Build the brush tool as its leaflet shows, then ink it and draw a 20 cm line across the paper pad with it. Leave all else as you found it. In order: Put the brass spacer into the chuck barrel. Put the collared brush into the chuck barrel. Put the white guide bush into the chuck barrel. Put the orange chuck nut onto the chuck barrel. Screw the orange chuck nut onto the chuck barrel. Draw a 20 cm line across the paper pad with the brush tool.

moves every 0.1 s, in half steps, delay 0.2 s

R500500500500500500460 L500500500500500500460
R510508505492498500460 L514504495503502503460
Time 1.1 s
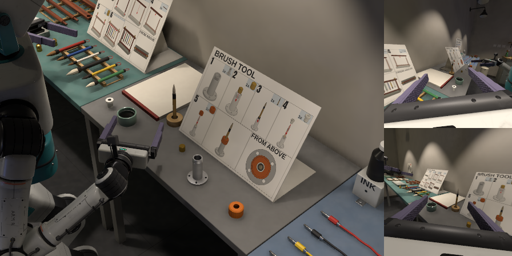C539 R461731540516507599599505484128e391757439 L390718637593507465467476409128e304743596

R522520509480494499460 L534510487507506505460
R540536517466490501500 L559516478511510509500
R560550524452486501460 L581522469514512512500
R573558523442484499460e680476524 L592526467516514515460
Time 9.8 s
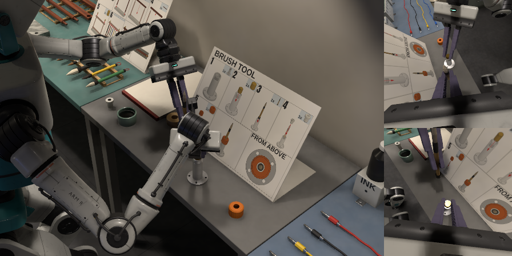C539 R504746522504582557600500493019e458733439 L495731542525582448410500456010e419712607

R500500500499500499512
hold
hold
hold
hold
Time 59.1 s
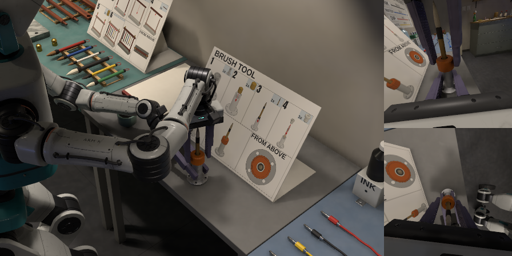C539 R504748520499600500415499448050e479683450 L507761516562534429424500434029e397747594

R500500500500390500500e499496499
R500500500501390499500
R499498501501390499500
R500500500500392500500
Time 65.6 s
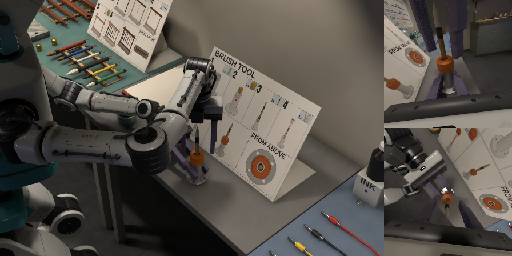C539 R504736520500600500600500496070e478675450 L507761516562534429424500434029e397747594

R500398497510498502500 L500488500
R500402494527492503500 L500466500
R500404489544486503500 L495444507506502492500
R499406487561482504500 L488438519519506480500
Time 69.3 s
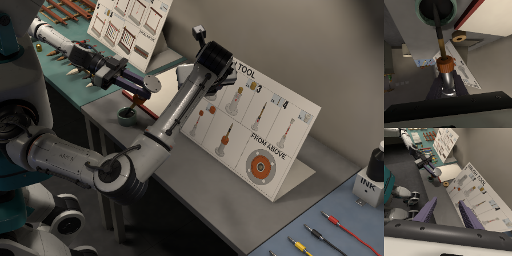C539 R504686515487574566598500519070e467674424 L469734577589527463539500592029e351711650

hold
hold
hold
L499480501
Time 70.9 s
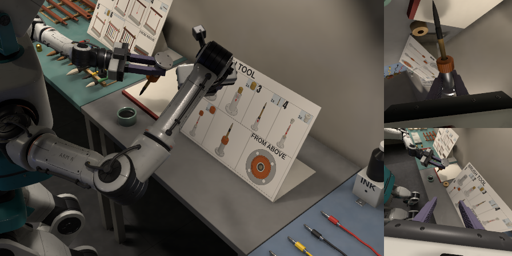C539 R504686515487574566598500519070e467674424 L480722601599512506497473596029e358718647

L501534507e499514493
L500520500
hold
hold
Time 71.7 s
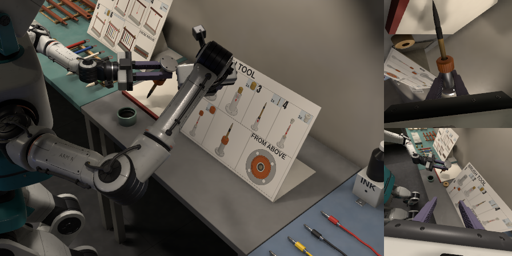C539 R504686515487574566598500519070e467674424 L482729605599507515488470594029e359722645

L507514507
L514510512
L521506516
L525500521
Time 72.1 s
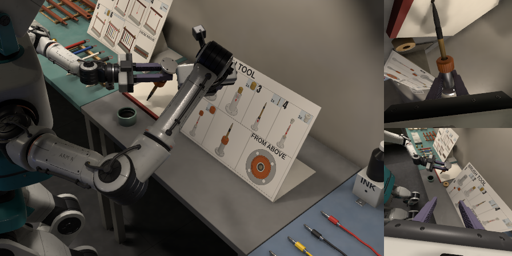C539 R504686515487574566598500519070e467674425 L483731607599507515488469594029e359724644

L527498524
L527498524
L529498525
L529498525
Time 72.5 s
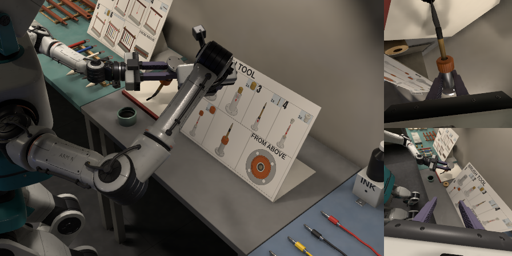C539 R504686515487574566598500519070e467674424 L489732612599507515488469594029e361723644

L527498524e515490502
L527500524
L527500524
L527498524
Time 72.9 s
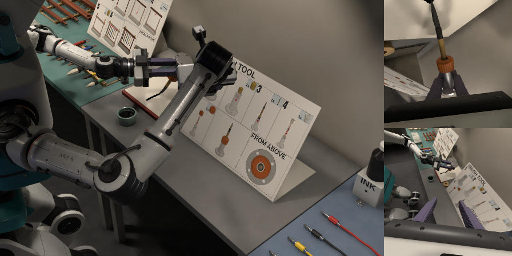C539 R504686515487574566598500519070e467674424 L495732617599507515488469594029e364722644

L529496525
L529498525
L527500524
L527500524
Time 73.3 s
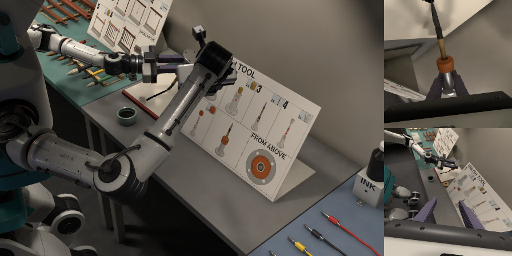C539 R504686515487574566598500519070e467674424 L502732623599507515488469594029e367721644

L527498524
L527498524
L527498524e520492498
L529498525e520492498
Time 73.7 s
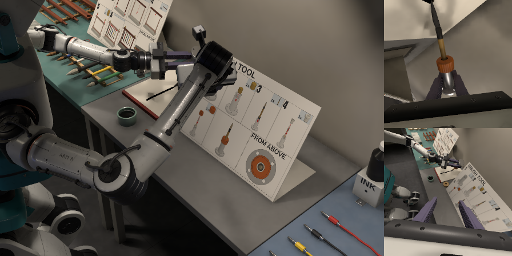C539 R504686515487574566598500519070e467674424 L508732628599507515488470594029e371721643

L527498524e520496495
L527498524e519498494
L527498524e521498494
L527498524e521498494
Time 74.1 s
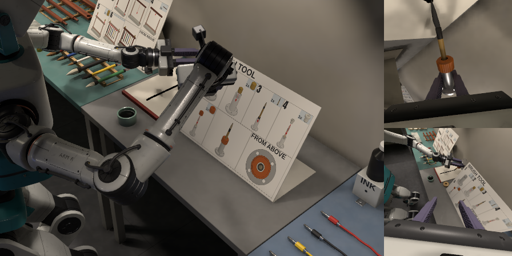C539 R504686515487574566598500519070e467674424 L514732634599507515488469594029e376720642

L525496524e520496495
L520490519e519492497
L512482510e511488500
L504476504e505482506
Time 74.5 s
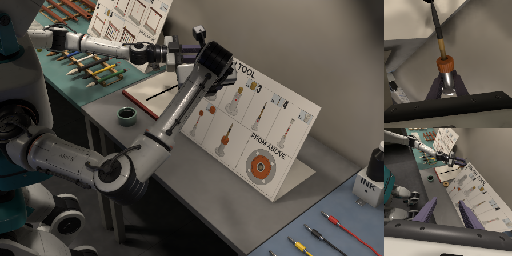C539 R504686515487574566598500519070e467674425 L520731639599507515488470594029e380719641

L500484500e501484507
hold
hold
hold
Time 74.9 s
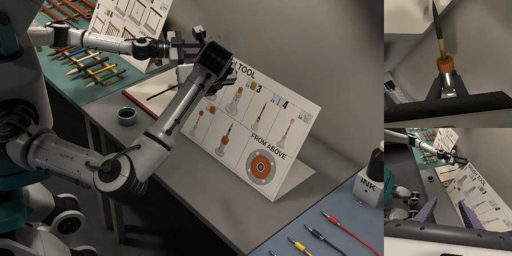C539 R504686515487574566598500519070e467674424 L522728640599507515488470594029e381716642

L499474499
L496454496497500500500
L485458478479502501500
L472476458456504502500
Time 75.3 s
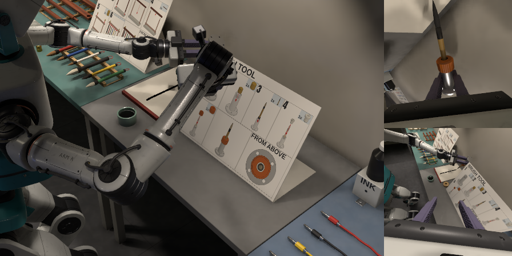C539 R504686515487574566598500519070e467674424 L521724640599507515487470594029e381713643

L460488439438506503500
L453496426426508506500
L449502422421510505500e466502510
L449502422419510504500
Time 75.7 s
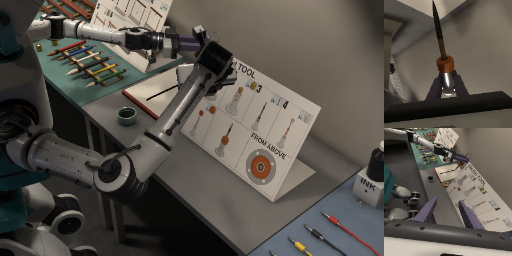C539 R504686515487574566598500519070e467674424 L514720629599514508491507599029e375711646

L452504422418510505500
L455508422419508507500
L455512425420504514500
L458516428423502522500e485518495
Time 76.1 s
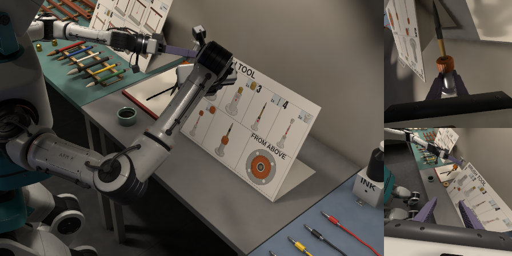C539 R504686515487574566598500519070e467674424 L504721612598518491495564577029e368716646

L459518429424500524500e490516495
L462522429423500525500e489524491
L467524429423502525500
L472526428424502527500
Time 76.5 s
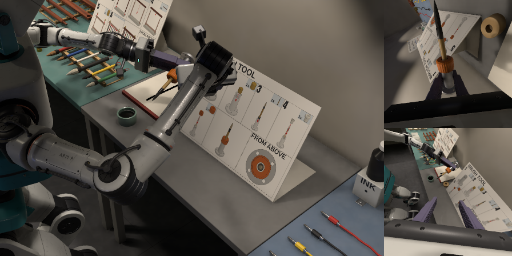C539 R504686515487574566598500519070e467674424 L494725595595524478482595527029e364721645

L479532427427498530500
L486536423428498534500
L492542420430498540500e523544463
L498548418436496546500e533540459
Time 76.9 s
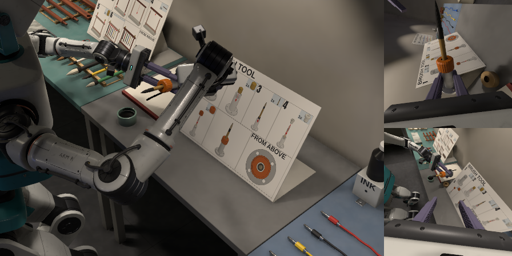C539 R504686515487574566598500519070e467674424 L489733577588527462459584464029e365731638

L503550415437496547500e539540453
L506550415437498547500
L509548421440498544500
L508542432449498539500
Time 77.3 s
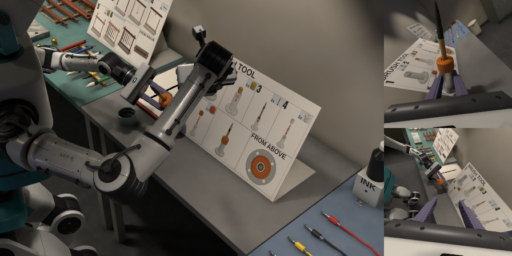C539 R504686515487574566598500519070e467674424 L489744558578534448437537431029e373740628

L505540452465498527500
L503542473481498515500
L500544489491498505500
L500540497
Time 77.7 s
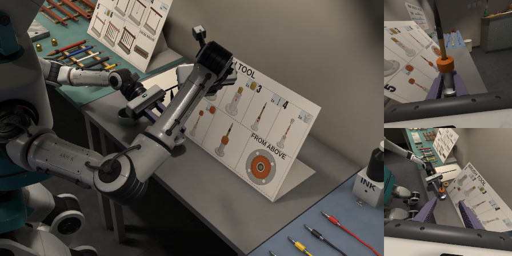C539 R504686515487574566598500519070e467674424 L491753547571534439434503425029e376746620

L499528501
L499516501
L500508500
L500502500
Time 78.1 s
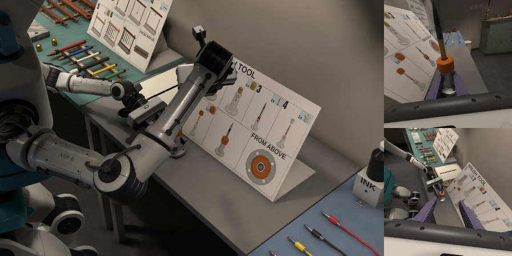C539 R504686515487574566598500519070e467674424 L491760546572534439435501424029e374747618

hold
hold
L500502500500500500527
hold
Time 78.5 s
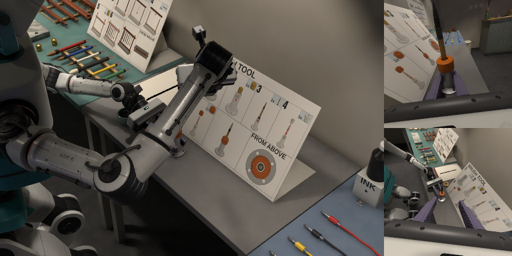C539 R504686515487574566598500519070e467674424 L491761546571533439435501424029e375747618

hold
hold
hold
hold
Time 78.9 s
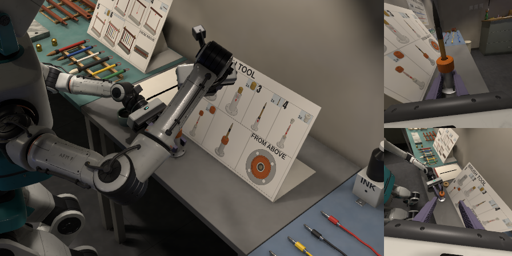C539 R503686515487574566598500519070e467674424 L491761546571534439435500424035e375747618

hold
hold
L494492505500500500514
L485480514
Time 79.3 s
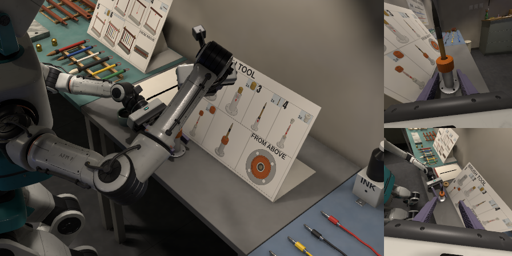C539 R504686515487574566598500519070e467674424 L491761546571534439435501424056e375747618

L476468522e483484529
L469460528
L467456535504506504500
L467456541514514512500
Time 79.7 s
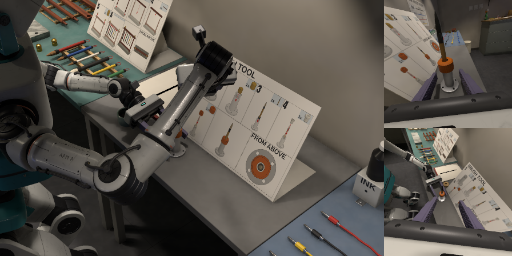C539 R504686515487574566598500519070e467674424 L487756550572534439435501424070e371745624

L471456546522522518500
L474458551526528522500
L475458556527530524500
L474458554529528522500
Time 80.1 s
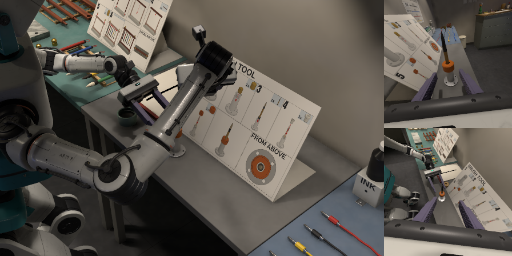C539 R503686515487574566598500519070e467674424 L480746559560548436426502433070e375732635

L477464546525524518500
L483474532516518515500
L491486519509510510500
L497494508506504503500
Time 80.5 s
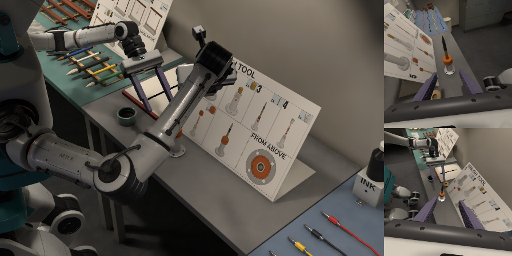C539 R503686515487574566598500519070e467674424 L474738570539567437414501449070e384719639

hold
hold
hold
hold
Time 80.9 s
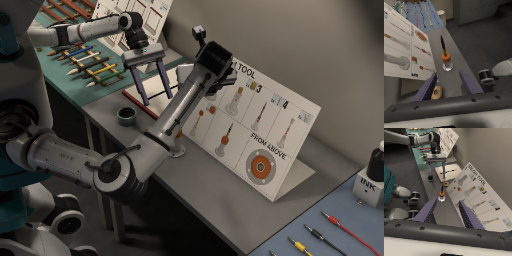C539 R503686515487574566598500519070e467674424 L474737572535571438413500451070e385717639

hold
hold
hold
hold
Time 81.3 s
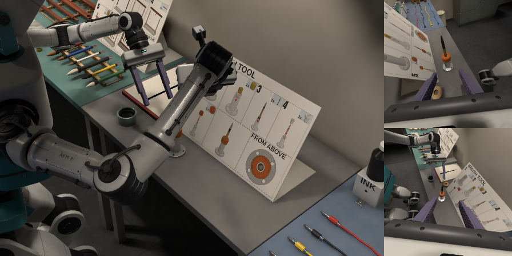C539 R504686515487574566598500519070e467674424 L474736572535571438413501451070e385717639

hold
hold
hold
hold
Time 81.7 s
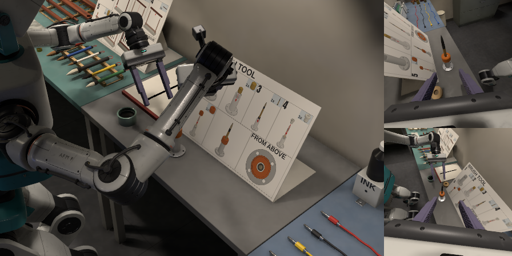C539 R503686515487574566598500519070e467674424 L474737572535571438413501451070e385718639

hold
hold
hold
hold
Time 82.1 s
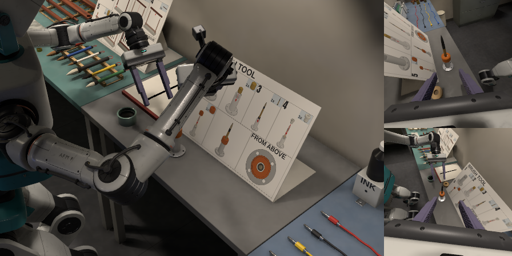C539 R503686515487574566598500519070e467674424 L474737572535571438413500451070e385718639

hold
hold
hold
hold
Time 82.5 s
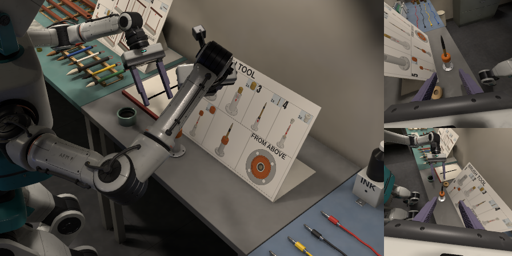C539 R503686515487574566598500519070e467674424 L474737572535571438413500451070e385718639

done
